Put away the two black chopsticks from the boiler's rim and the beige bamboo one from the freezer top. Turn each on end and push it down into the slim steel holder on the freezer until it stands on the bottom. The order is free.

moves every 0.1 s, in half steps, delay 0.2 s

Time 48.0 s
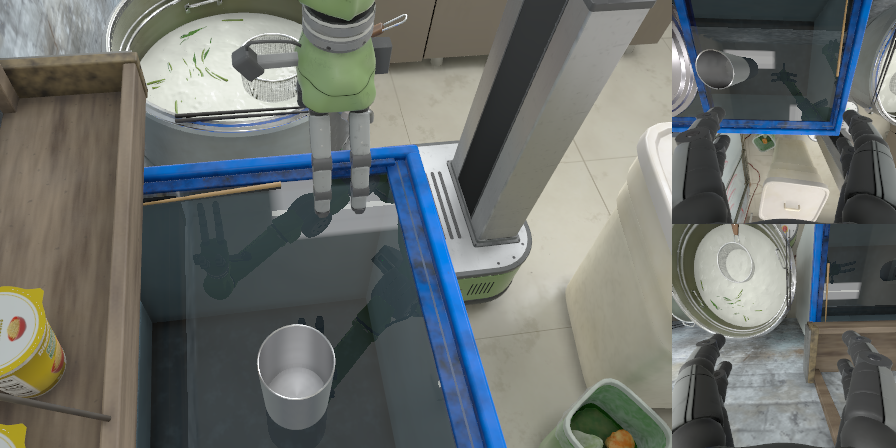C557 R443601434500600500515500401126t518426647i518574647m482574647r482426647e503553481 L507620351500600500485500599126t518574647i518426647m482426647r482574647e556585405

R504498505 L503498503
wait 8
Lt500499500i500501500m500501500r500499500
R505498509499494503500 L499502504500506500500t500494500i500506500m500506500r500494500
R505500515499488503500e502518508 L498506507500512500500t500488500i500512500m500512500r500488500
R505500528499476504500 L494514514500522500500t500489500i500512500m500512500r500488500
R506500538498464507500 L492522520500532500500t500491500i500511500m500511500r500489500
R507500548496452508500 L488530523502544499500t500494500i500511500m500511500r500489500
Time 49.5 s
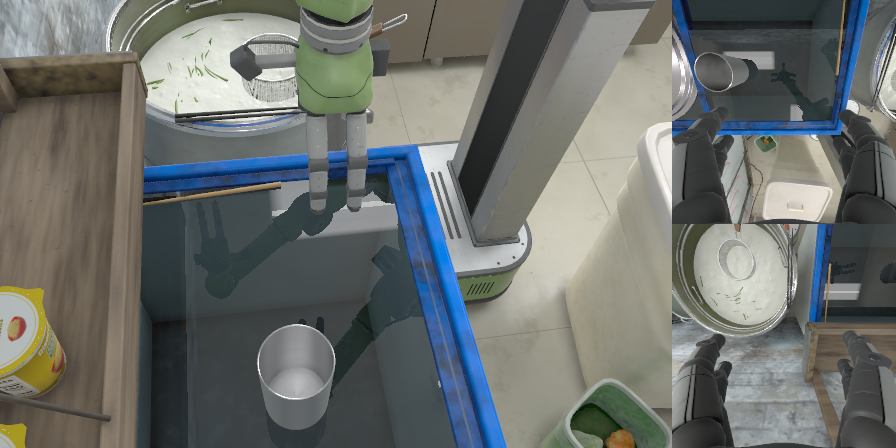C557 R443601435499600500519500402126t518426647i518574647m482574647r482426647e503555482 L506621352500600500489500599119t518567647i518433647m482433647r482567647e555586405

R509502554496446508500 L485536526502552499500t500495500i500511500m500511500r500489500
R506500559496442508500e511510522 L484540528500556500500t500495500i500511500m500511500r500489500e494530508
R506500559494442508500 L484540528500556500500t500493500i500511497m500511497r500489497
R506500559492442509500 L484540528500556500500t500492500i500511493m500511493r500489493e497520511
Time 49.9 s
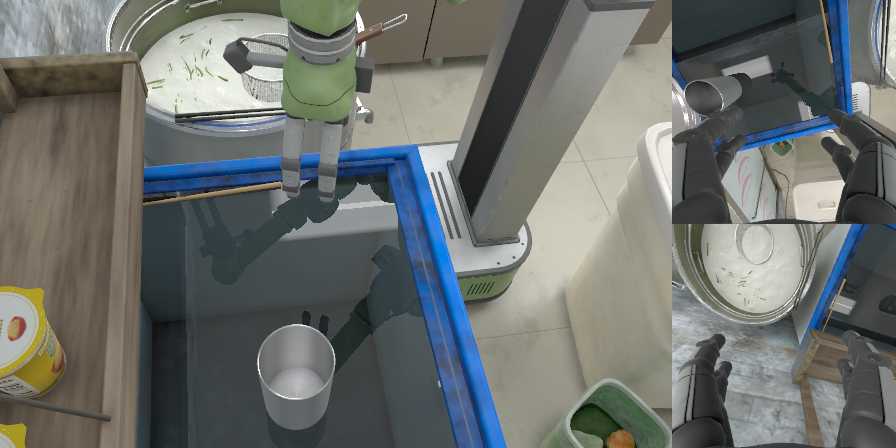C557 R443601444494600496550499414126t518426647i518574647m482574647r482426647e508561490 L503627356501600501520499598094t518557647i518447647m482447647r482553647e554592406

R506500559492440507500 L484540528500556500500t500491500i500512487m500512487r500488487e498514513
R504500559491440505500e506502525 L486540528500558500500t500491497i500512487m500512487r500488487e498516513
R504502558491442505500e501500523 L485540530500558500500t500491493i500511491m500511491r500489491e498518513
R504502558491442505500 L485538530500558500500t500492490i500510496m500510496r500490496
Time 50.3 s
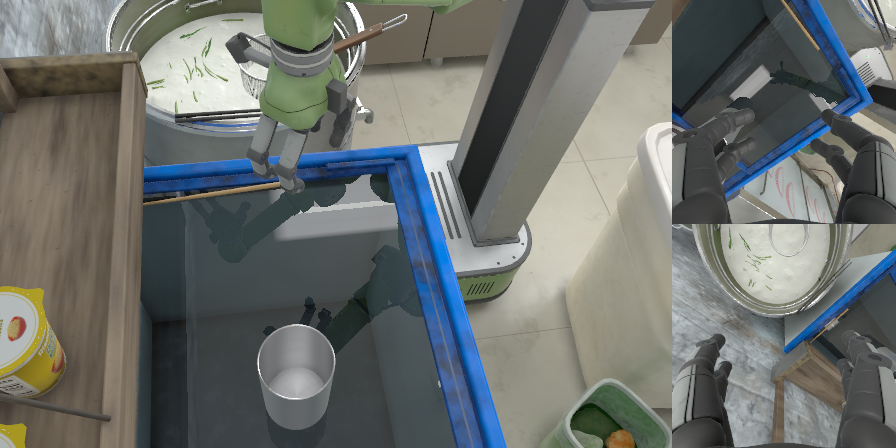C557 R444601456491599487583500444126t518426647i518574647m482574647r482426647e513565500 L499637362502600501558498581070t518548647i518462640m482462640r482538640e554596410

R504502559490440503500 L486540530500558500500t500489487i500509499m500509499r500491499
R504500559490440501500 L486540530501556502500t500489490i500506499m500506499r500494499
R503500556489442499500 L486540530501556502500t500491494i500506499m500506499r500494499
R503500549491450499500 L485538530501558502500t500494499i500505500m500505500r500495500
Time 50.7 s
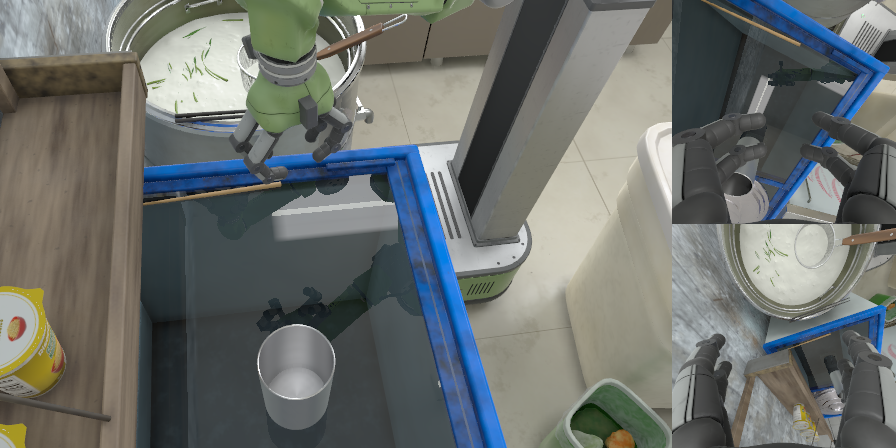C557 R445602466495598479598500479126t518426647i518574647m482574647r482426647e515566510 L496644367503600500585498553048t518537638i518474631m482474631r482526631e554602413

R503500541493458498500 L486538530500558500500t500495500
R503500528496470499500 L486540530500556500500t500495500
R504500518498482501500 L486542528501556502500t500497499i500501499m500501499r500499499
R503500510498492501500 L486540530501558502500t500495498i500506497m500506497r500494497
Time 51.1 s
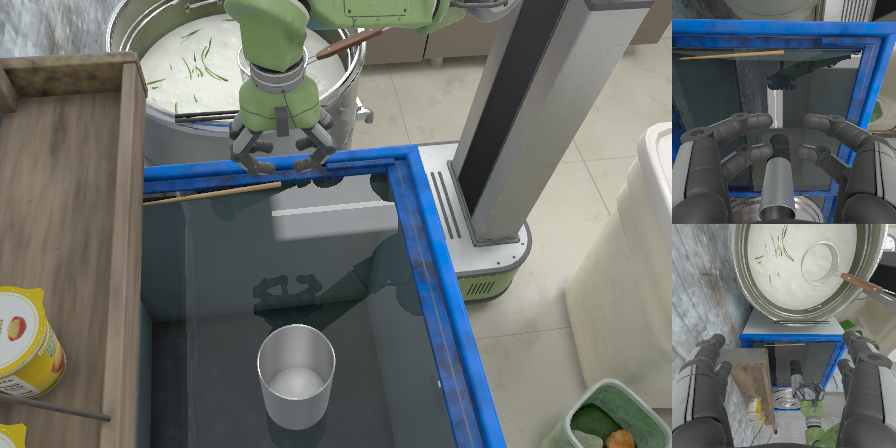C557 R445602478507595471597500522126t518426647i518574647m482574647r482426647e512565516 L492655374502600500600498508028t518525631i518481631m482481631r482519631e554609415

L488540529501558502500t500498500i500500499m500500499r500500499
L486540530501556502500t500498500i500502500m500502500r500498500
L486540528500556500500t500498501i500497502m500497502r500503502
L486540530500558500500
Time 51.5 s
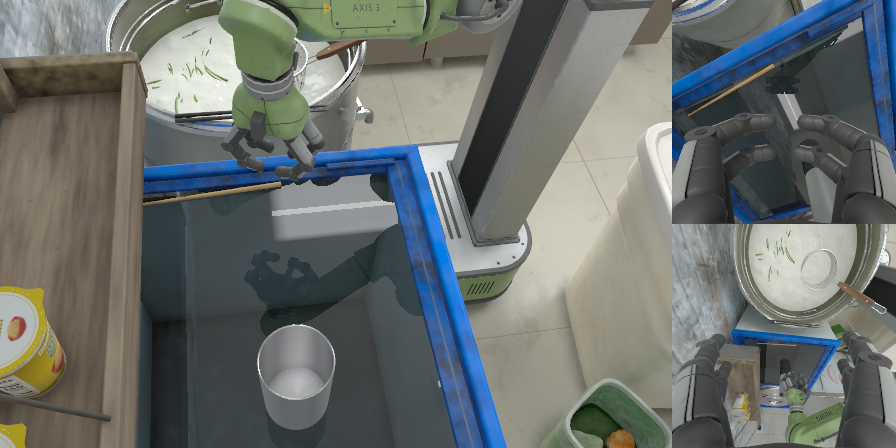C557 R445602480509595470595501531126t518426647i518574647m482574647r482426647e511565517 L489664380501600499594499466019t518520630i518485629m482485629r482515629e554615418

L488542529501556502500
L486542530501556502500i500499500m500499500r500501500
L486542530501556502500
L486540530501558502500
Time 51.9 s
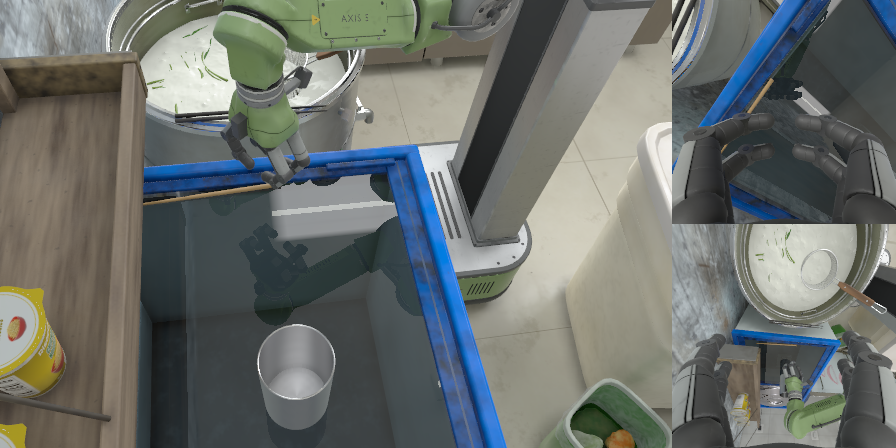C557 R445602480509595470595501530126t518426647i518574647m482574647r482426647e511565517 L485673386501600499571499430020t518518631i518482631m482482631r482518631e554620420

L488540527501556502500
L489538525500548500500
L492534520500538500500
L496526514501526502500
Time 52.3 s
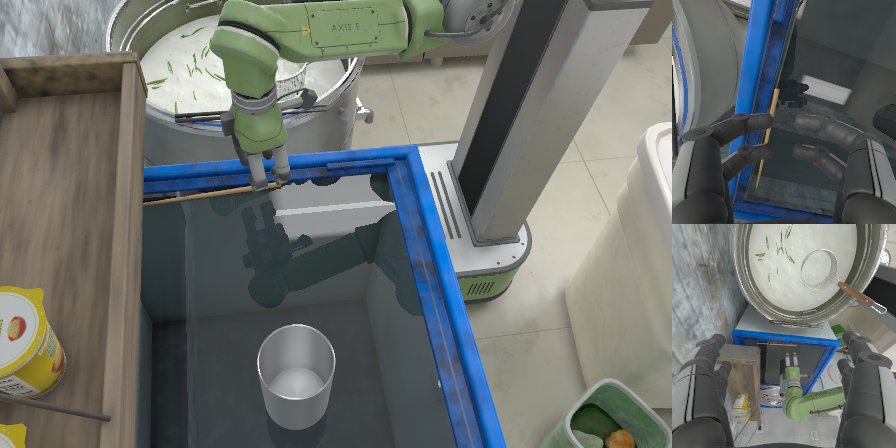C557 R445602480509595470595501530126t518426647i518574647m482574647r482426647e511565517 L482681391500600500541500409020t518518631i518482631m482482631r482518631e553623422

L499518509501514502500
L501508504500506500500
hold
hold
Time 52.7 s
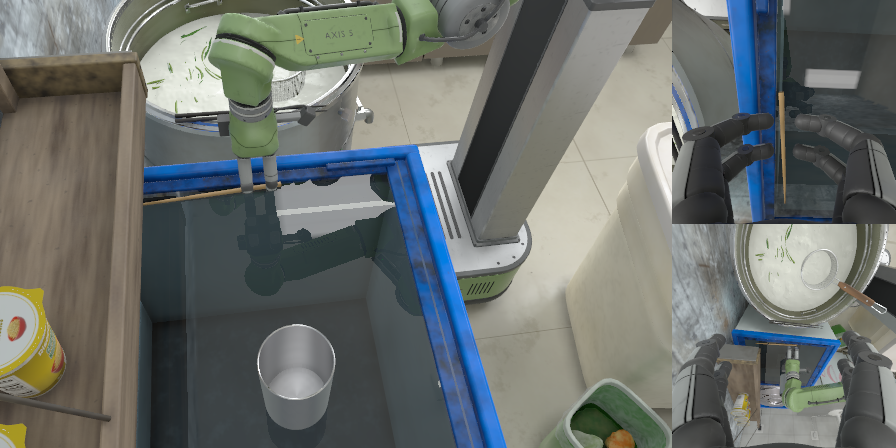C557 R445602480509595470595501530126t518426647i518574647m482574647r482426647e511565517 L480689395500600500516500401020t518518631i518482631m482482631r482518631e553625422

hold
hold
R505498503 L503498501
L503498503
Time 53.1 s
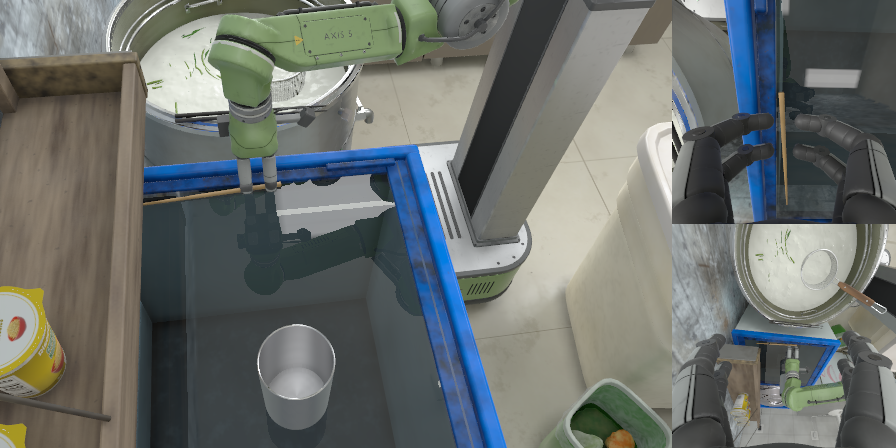C557 R445602480509595470595501530126t518426647i518574647m482574647r482426647e511565517 L480689395500600500515500401020t518518631i518482631m482482631r482518631e553625422

Re486524496
L503498501
hold
hold
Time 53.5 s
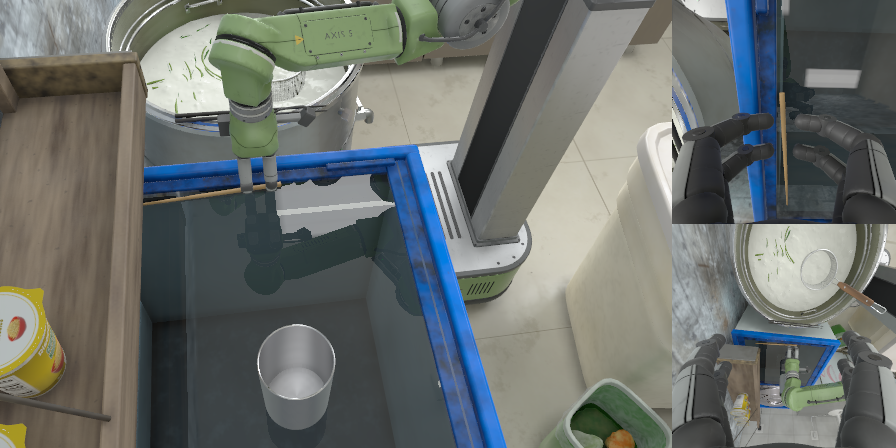C557 R445602480509595470595501530126t518426647i518574647m482574647r482426647e512565517 L480689395500600500515500401020t518518631i518482631m482482631r482518631e553625422

L500504500
L499512498
L498522494
L496528495
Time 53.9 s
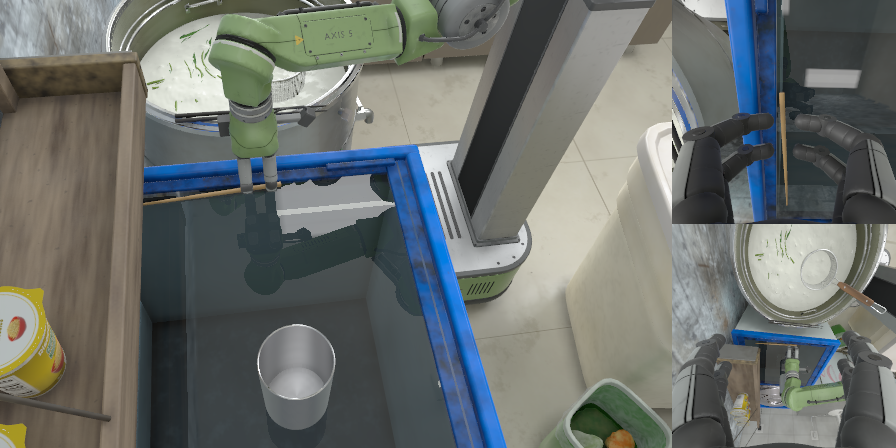C557 R445602480509595470595501530126t518426647i518574647m482574647r482426647e512565517 L480689395500600500515500401020t518518631i518482631m482482631r482518631e553625422

L497528497
L499526498
L502520499
L503514501
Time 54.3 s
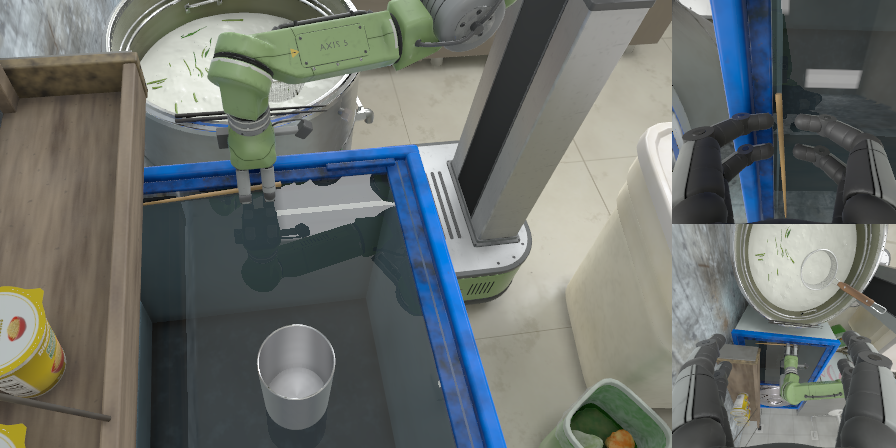C557 R445602480509595470595501530126t518426647i518574647m482574647r482426647e512565517 L479695394501600500515500401020t518518631i518482631m482482631r482518631e551625421

L503506501
hold
hold
hold
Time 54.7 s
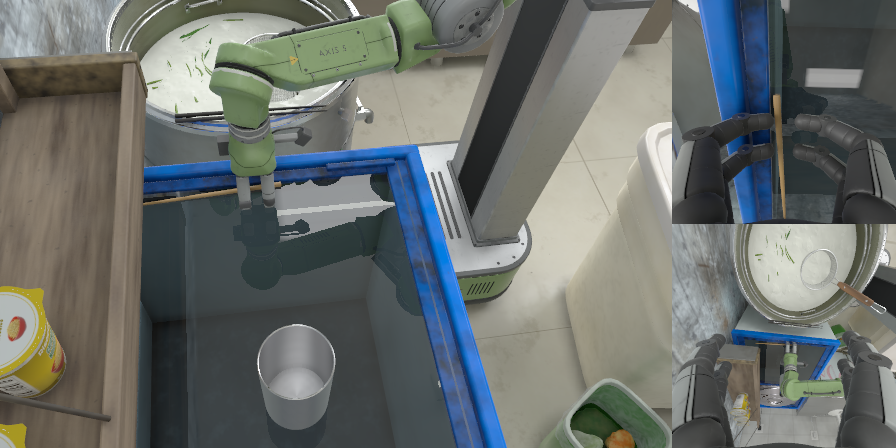C557 R446602480509595470595501530126t518426647i518574647m482574647r482426647e512565517 L479698393500600500515500401020t518518631i518482630m482482630r482518631e551626421

L503502501
L504500499
L504500494
R503498501 L504500492i500500501
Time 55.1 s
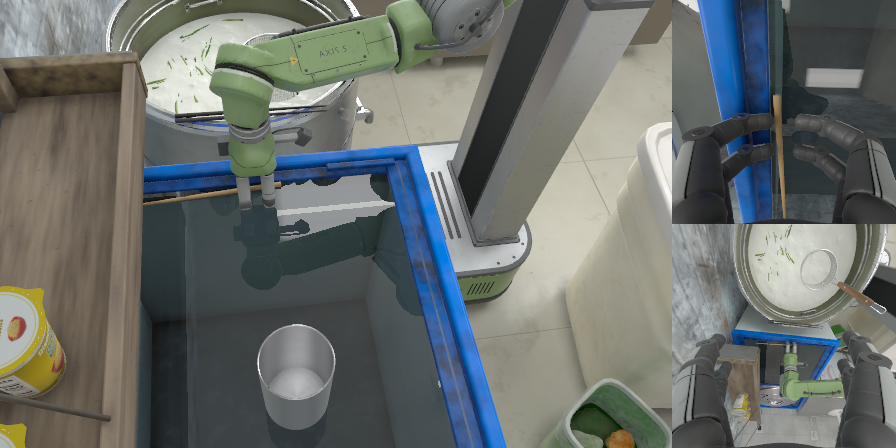C557 R445602480509595470595501530126t518426647i518574647m482574647r482426647e512565517 L479698393500600501515501401020t518518631i518482630m482482630r482518631e551626421

L503502491
L503502491
L503502491
L504502492i500500499
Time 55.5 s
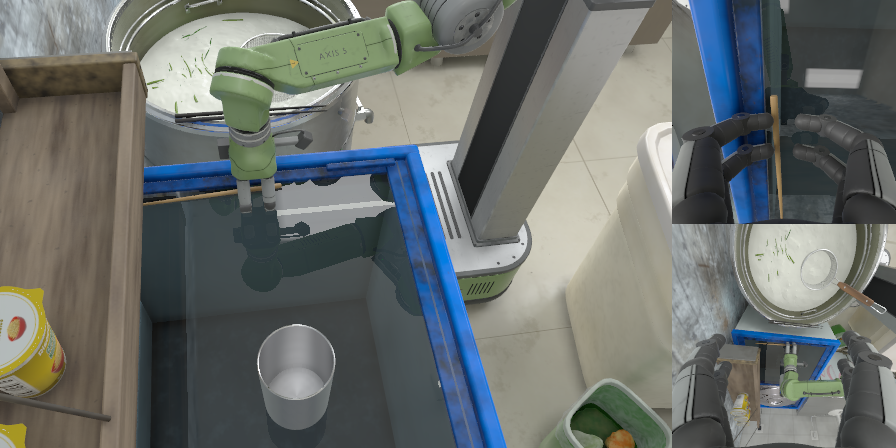C557 R445602480509595470595501530126t518426647i518574647m482574647r482426647e512565517 L480699392500600500515500401020t518518631i518482631m482482630r482518631e551626421

hold
hold
hold
L503498501t500495500i500505500m500505500r500495500
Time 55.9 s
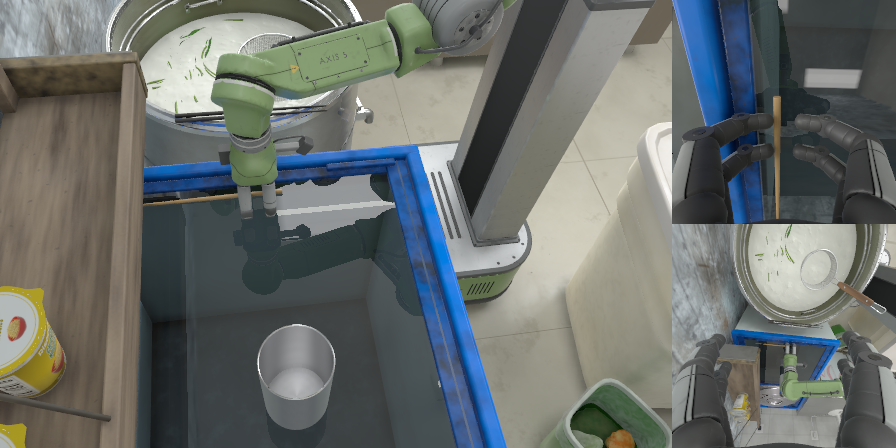C557 R445602480509595470595501530126t518426647i518574647m482574647r482426647e512565517 L480699390500600500515500401020t518518631i518482631m482482630r482518631e551626420

L504498501
L503498501m500505500r500495500
Lt500497500i500505500m500505500r500495500
Lt500497500i500505500m500505500r500495500
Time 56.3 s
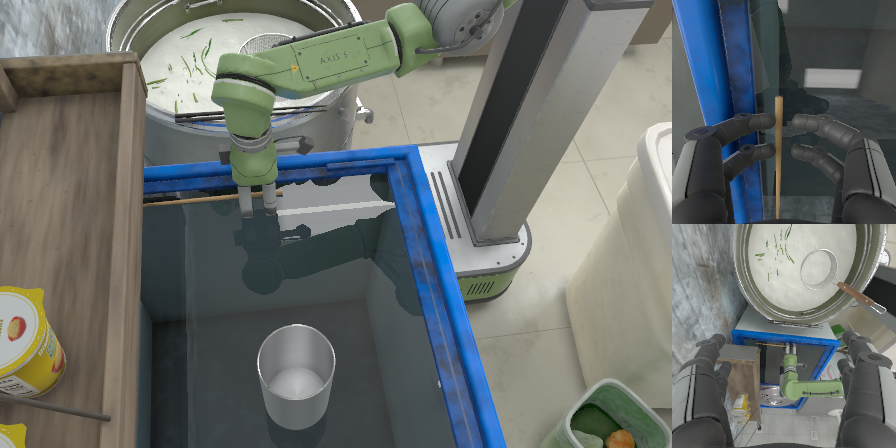C557 R445602480509595470595501530126t518426647i518574647m482574647r482426647e512565517 L480699390500600500515500401016t518515631i518484630m482484631r482516631e551626420

L503500501t500497500i500505500m500505500r500495500
Lt500496500i500505500m500505500r500495500
L500498500t500496500i500505500m500501500r500498500
Lt500500499i500502499m500502498r500498498
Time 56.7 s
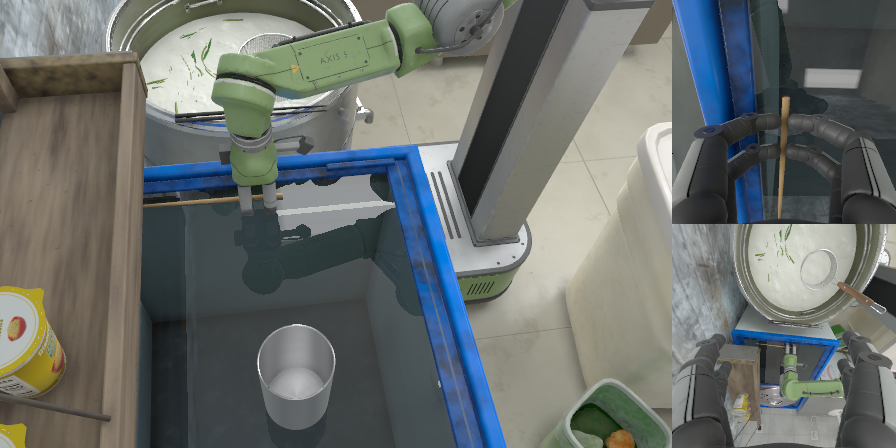C557 R445602480509595470595501530126t518426647i518574647m482574647r482426647e512565517 L480699390500600500515500401006t518511631i518490630m482490631r482510631e551626420

Lt500498497i500505496m500506496r500494496
hold
Lr500495497
Li500505497r500494497
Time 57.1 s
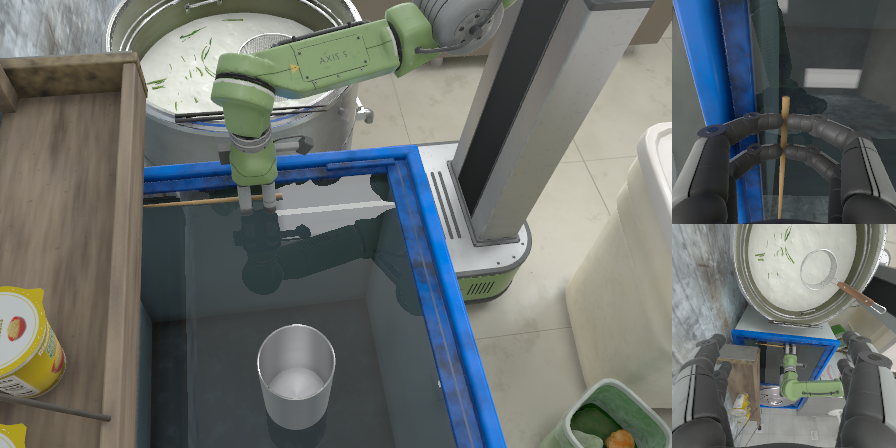C557 R445602480509595470595501530126t518426647i518574647m482574647r482426647e512565517 L480699390500600500515500401002t518510630i518492630m482491630r482508630e551626420

L503492501i500506497m500507497r500493496
L503484501t500497498i500507496m500507496r500492495
L502476499500498500500t500496498m500508496r500491495
L503472497501492497500i500508495m500509495
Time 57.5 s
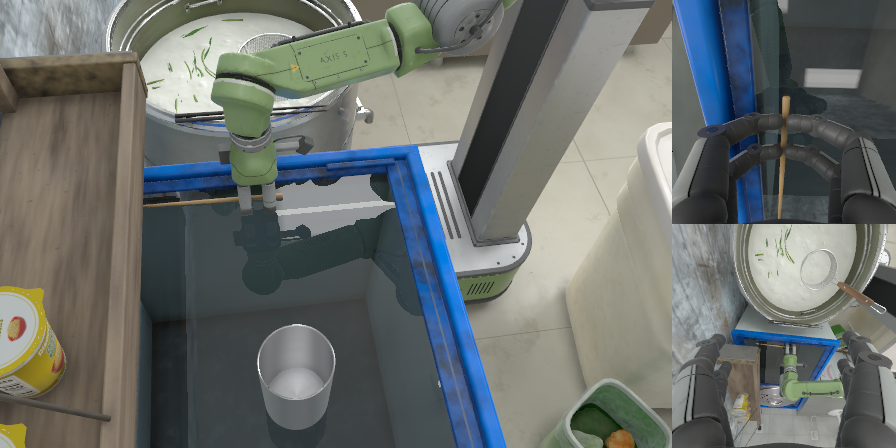C557 R445602480509595470595501530126t518426647i518574647m482574647r482426647e512565517 L480699390500600500515500401002t518509630i518492630m482492630r482508630e551626420

L508464493501482491500
L511458488502474487500r500490494
L515450481507462481500m500508495
L517446476510452478500
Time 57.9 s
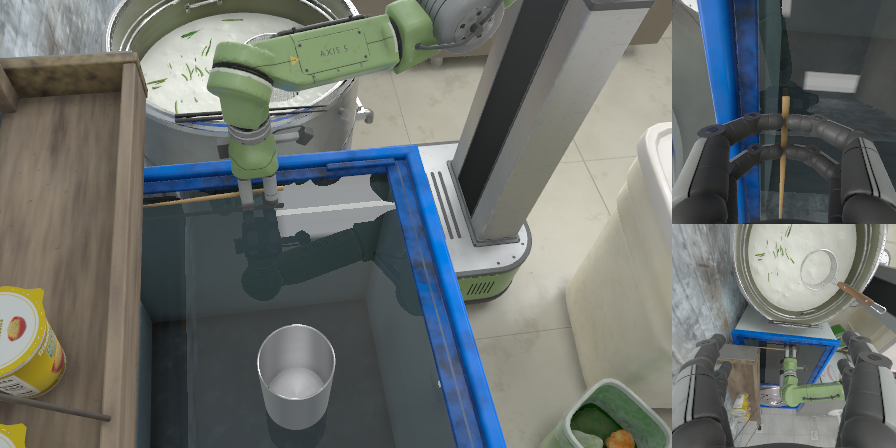C557 R445602480509595470595501530126t518426647i518574647m482574647r482426647e512565517 L480694390502600501519500402001t518509630i518492630m482492630r482509631e550624419

L521444472512448477500
L522444472515448476500
L522446472518446477500
L522446472519446479500
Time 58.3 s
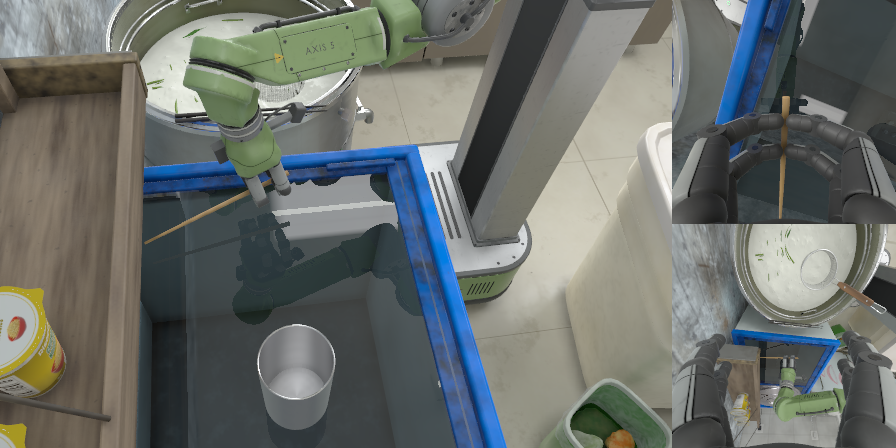C557 R445602480509595470595501530126t518426647i518574647m482574647r482426647e512565517 L485682385516598510552500415001t518509630i518492630m482492630r482509631e544616414

L524448471522446483500
L524450469522446484500
L524450469525448486500
L524450469525448488500e503456444
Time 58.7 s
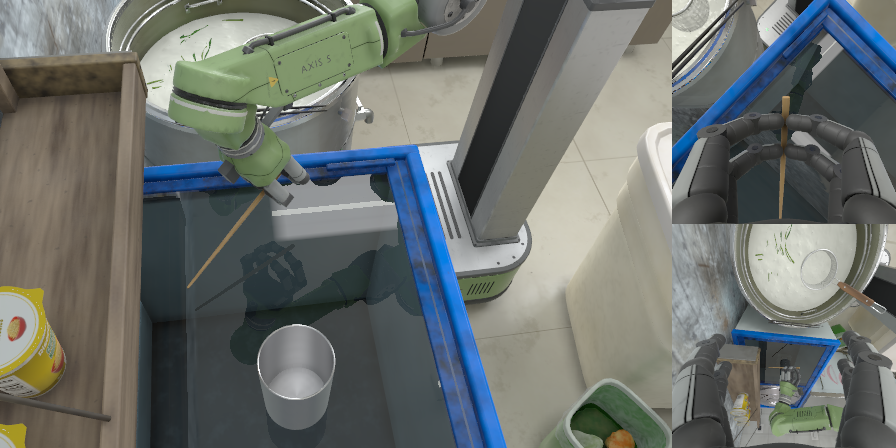C557 R445602480509595470595501530126t518426647i518574647m482574647r482426647e512565517 L489671379522592532581501442001t518509630i518492630m482492630r482509631e539603403

L526450469525446492500e515476449
L527452466525446494500e525480452
L526452464527446498500
L526454464525446500500e536488461
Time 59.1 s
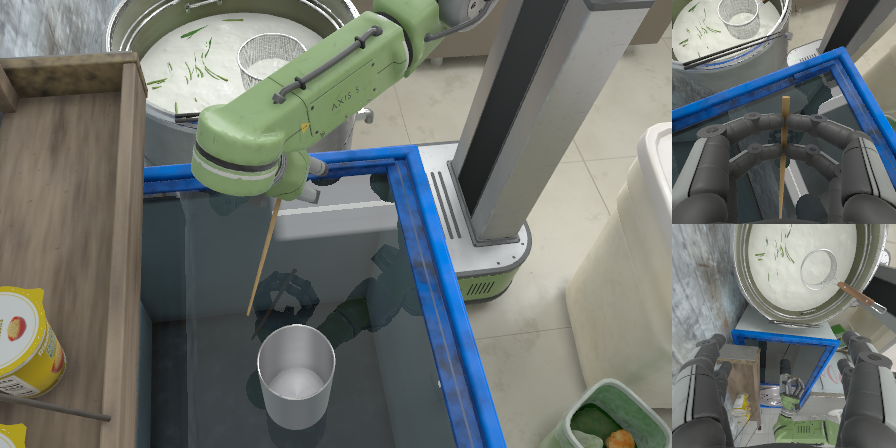C557 R445602480509595470595501530126t518426647i518574647m482574647r482426647e512565517 L494660372512583555598500479001t518509630i518492630m482492630r482509631e540594392

L524452458524446503500e544502467
L524452457525446505500e546506473
L525450452523446507500e550506480
L526452450522446510500e553510487
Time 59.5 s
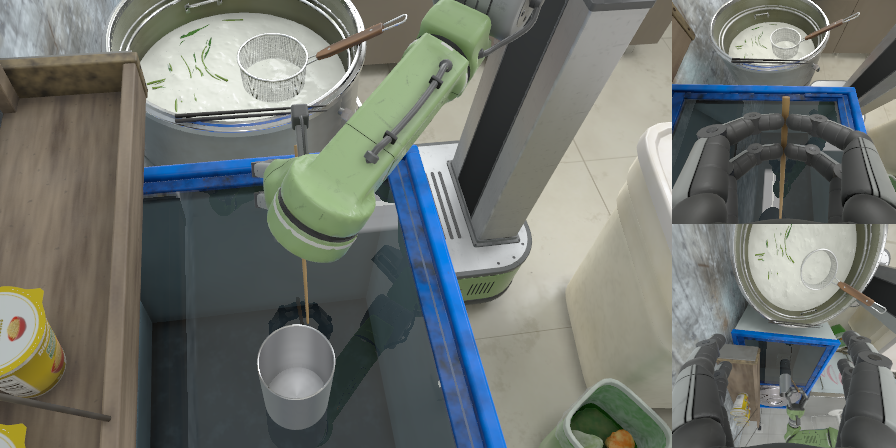C557 R446602480509595470595501530126t518426647i518574647m482574647r482426647e512565517 L498650364486571569598500519001t518509630i518492630m482492630r482509631e549591384

L525450446519444513500
L525452446517444513500
L523452442515444514500
L523450440515444514500
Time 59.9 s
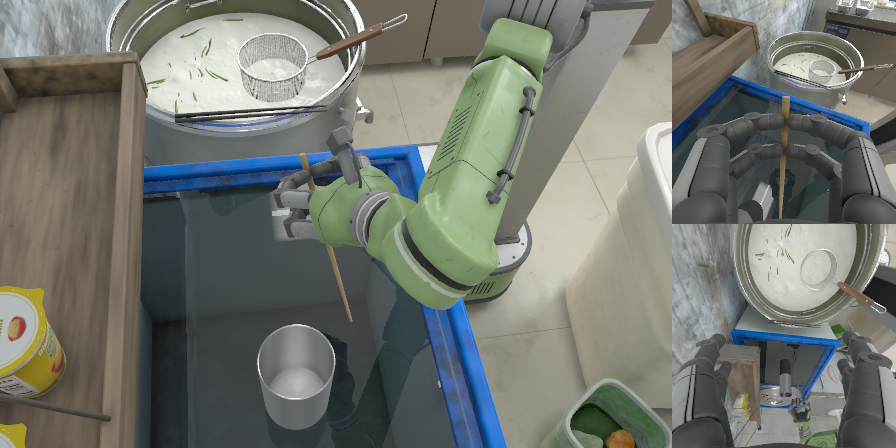C557 R445602480509595470595501530126t518426647i518574647m482574647r482426647e512565517 L502639352453557567582500557001t518509630i518492630m482492630r482509631e561593381

L523450440512444517500
L522452438510444518500
L520454439508444518500t500497499
L521452441504444520500
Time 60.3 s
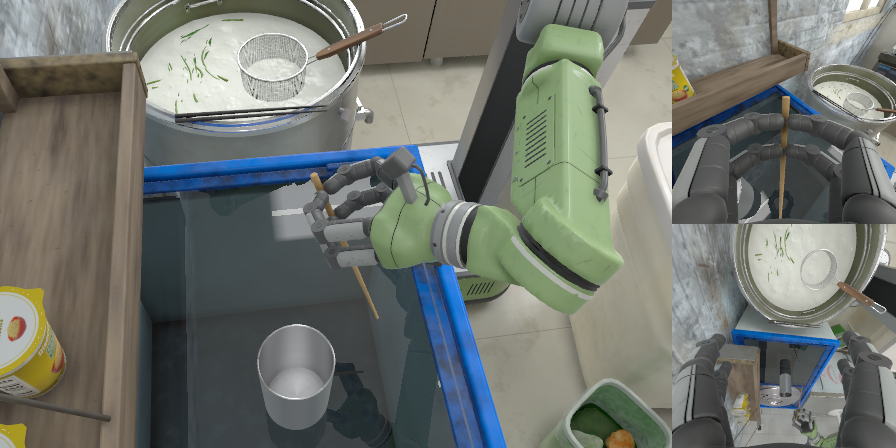C557 R445602480509595470595501530126t518426647i518574647m482574647r482426647e512565517 L506628338423544546551500586001t518509630i518492630m482492630r482509631e571596385

L521452441502444520500
L519454441502444520500
L513460450500450519500
L508468460499460515500
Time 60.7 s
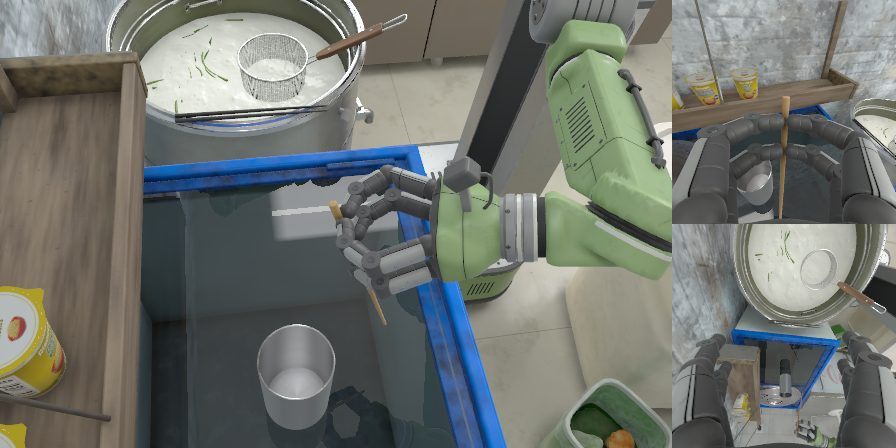C557 R445602480509595470595501530126t518426647i518574647m482574647r482426647e512565517 L510618323405531511512500599001t518509630i518492630m482492630r482509631e577601393

L502478472499472509500
L496486482497482505500
L496492493
hold
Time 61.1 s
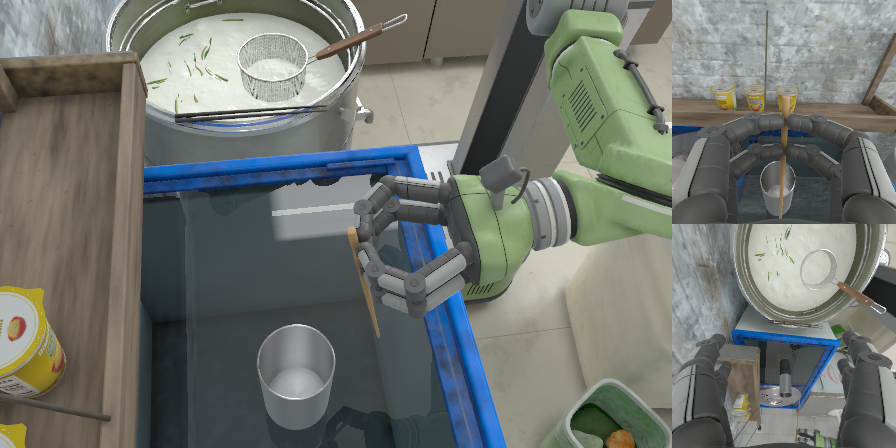C557 R445602480509595470595501530126t518426647i518574647m482574647r482426647e512565517 L512611313404521484484500599001t518509630i518492630m482492630r482509631e579605400

L501498504501500502500
hold
hold
hold
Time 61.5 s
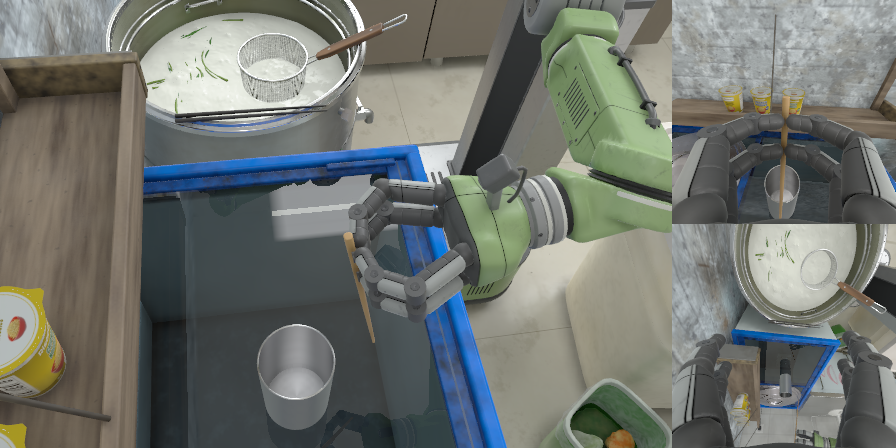C557 R445602480509595470595501530126t518426647i518574647m482574647r482426647e512565517 L511610311404519479478500598001t518509630i518492630m482492630r482509631e578605401

hold
hold
L501498504r500489493
hold
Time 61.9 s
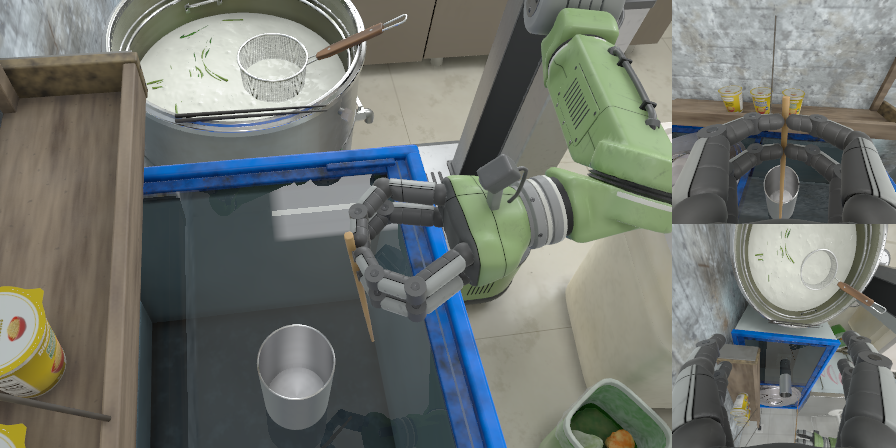C557 R445602480509595470595501530126t518426647i518574647m482574647r482426647e512565517 L511610311404519479478500598001t518509630i518492630m482492630r482509631e578605401

L501498504
hold
hold
L492498501499500503500t500495497i500512492m500512492r500486490
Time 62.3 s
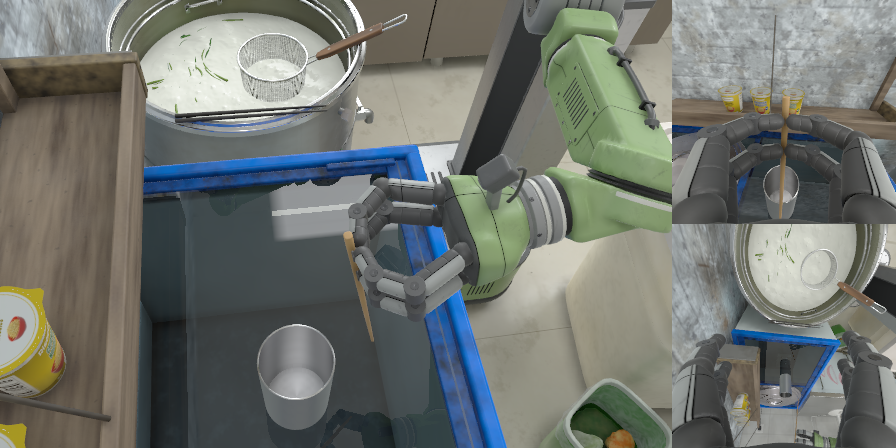C557 R445602480509595470595501530126t518426647i518574647m482574647r482426647e512565517 L511610311404519479478500598001t518509630i518492630m482492630r482509631e578605401

L480500496498500507500t500494497i500513491m500513491r500485489
L460504492497500516500
L443510487496498520500
L434532485498498520500
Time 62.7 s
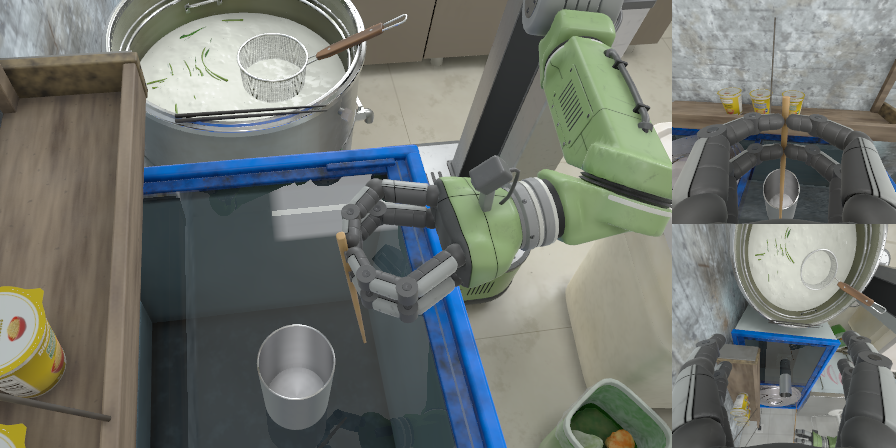C557 R445602480509595470595501530126t518426647i518574647m482574647r482426647e512565517 L508610311404517479478500598001t518509630i518492630m482492630r482509631e578606400

L437558487499500515500
L453582492499500504500
L471594495501498496500
L480594498501498491500
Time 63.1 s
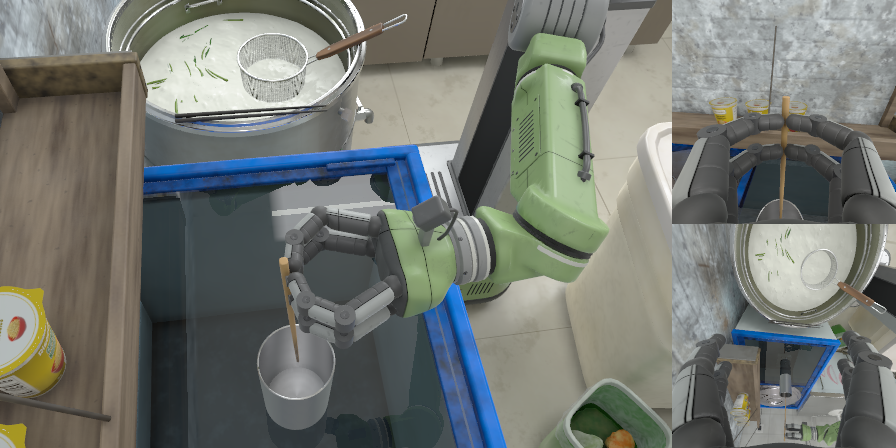C557 R445602480509595470595501530126t518426647i518574647m482574647r482426647e512565517 L495617307402504479479499598001t518509630i518492630m482492630r482509630e573610396

L483584499501500491500
L487566500502500493500
L492550501500500494500
L496538501
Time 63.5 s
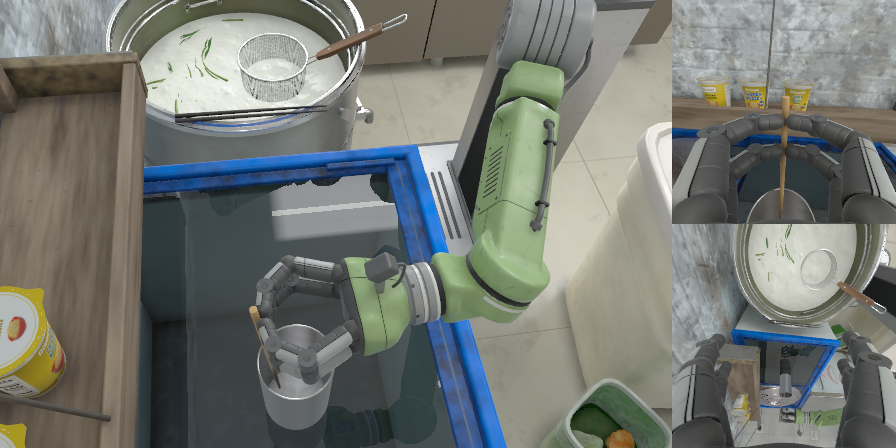C557 R445602480509595470595501530126t518426647i518574647m482574647r482426647e512565517 L489637306403508479478499598001t518509630i518492630m482492630r482509630e570613392

L501530502
L503522503
L505514503
L505508503
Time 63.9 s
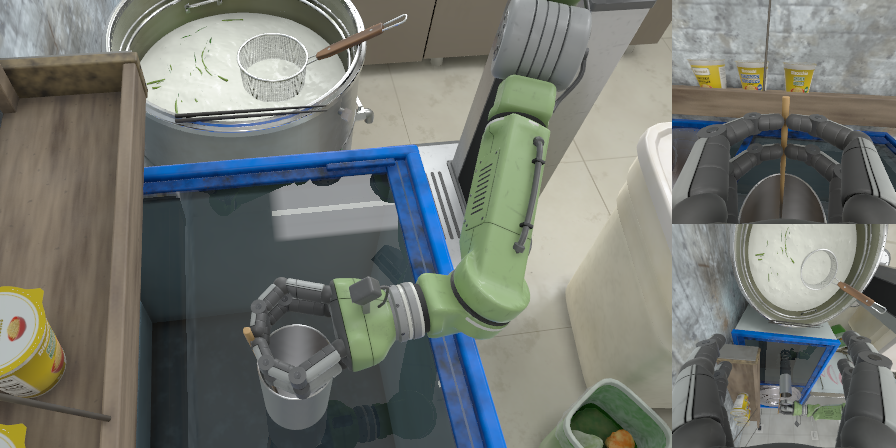C557 R445602480509595470595501530126t518426647i518574647m482574647r482426647e512565517 L487646306403510479479499598001t518509630i518492630m482492630r482509630e569614389

L503504503
hold
hold
hold
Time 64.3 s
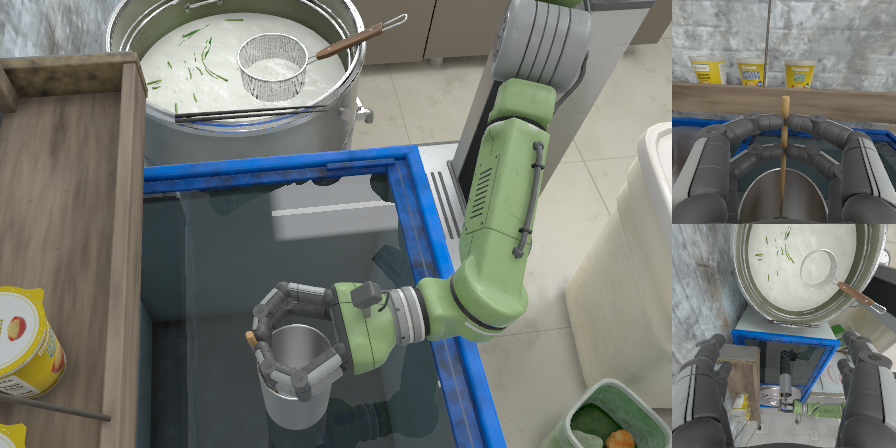C557 R446602480509595470595501530126t518426647i518574647m482574647r482426647e512565517 L488649306403510479478500598001t518509630i518492630m482492630r482509631e569614388

L503506503
hold
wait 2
Lt500497499i500507496m500507497r500491495
Lt500499500i500501500m500501500r500499500
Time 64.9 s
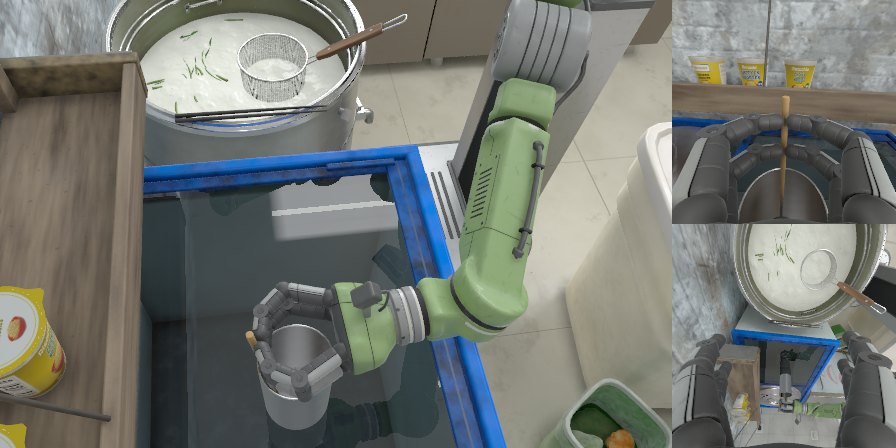C557 R446602480509595470595501530126t518426647i518574647m482574647r482426647e512565517 L488649305403510478478500598001t518509630i518492630m482492630r482509631e569614388

Lt500501500i500499500m500499500r500501500
Lt500502500i500498500m500498500r500502500
Lt500503500i500497500m500497500r500503500
Lt500507500i500492500m500493500r500507500
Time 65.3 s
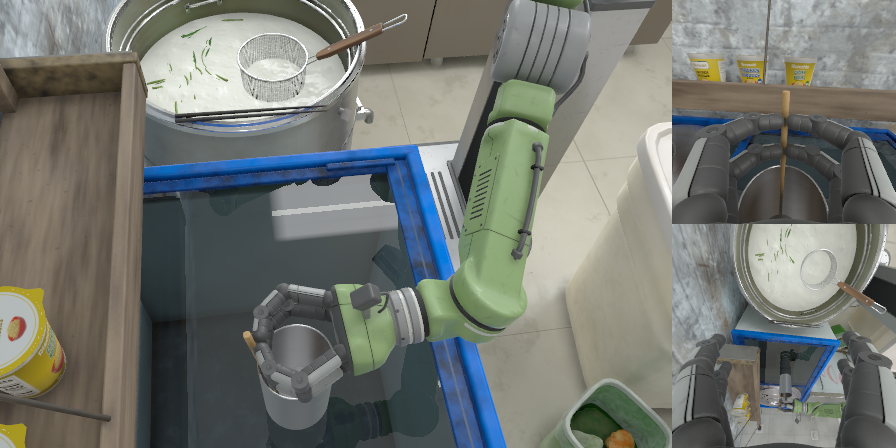C557 R445602480509595470595501530126t518426647i518574647m482574647r482426647e512565517 L488650306403511479478499598002t518509630i518492630m482492630r482509631e569614388

Lt500512501i500488500m500488500r500512500
Lt500511500i500487500m500488500r500512500
Lm500491500
L501498502t500503500
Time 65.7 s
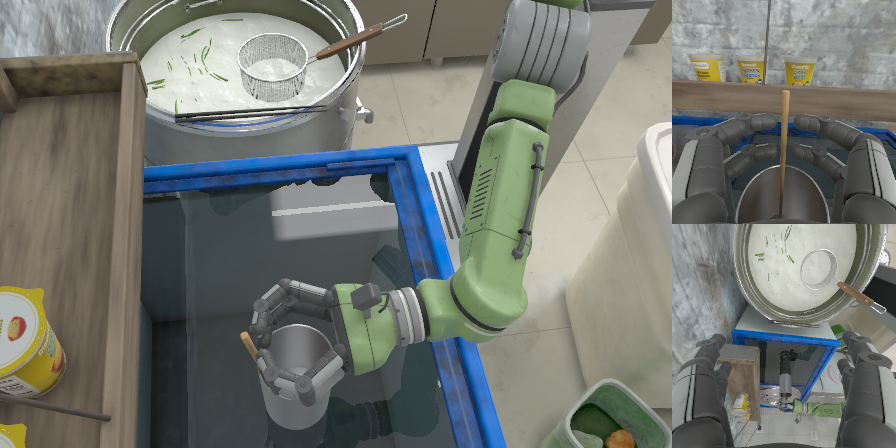C557 R445602480509595470595501530126t518426647i518574647m482574647r482426647e512565517 L488650306403511479478499598021t518519631i518483630m482483630r482518631e569614388

Lt500501500
hold
hold
hold
L506496504
